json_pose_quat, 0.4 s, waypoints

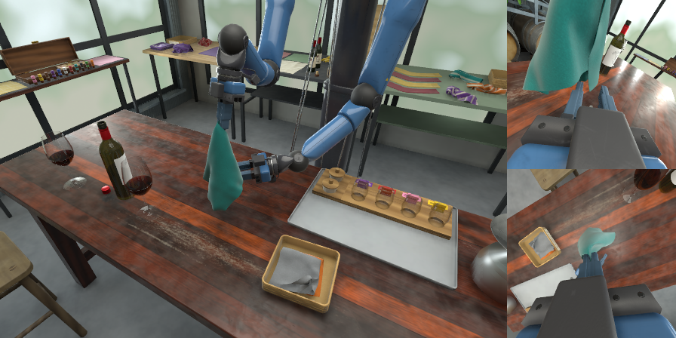R 600 -84 352, 29 0 -96, -13 -99 -4, 2. L 565 -93 154, 66 -74 -13, -71 -68 18, 31. Base. Camera 1130 426 724, -64 -49 -59, -60 80 -1
{"right": {"position": [0.600, -0.084, 0.352], "rotation": [0.012, -0.987, 0.068, -0.147], "gripper": 0.002}, "left": {"position": [0.565, -0.093, 0.154], "rotation": [0.321, 0.713, -0.242, 0.575], "gripper": 0.031}, "base": [0.000, 0.000, 0.000]}

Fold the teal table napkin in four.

{"right": {"gripper": 0.004}, "left": {"position": [0.579, -0.109, 0.152], "rotation": [0.315, 0.715, -0.247, 0.573]}}
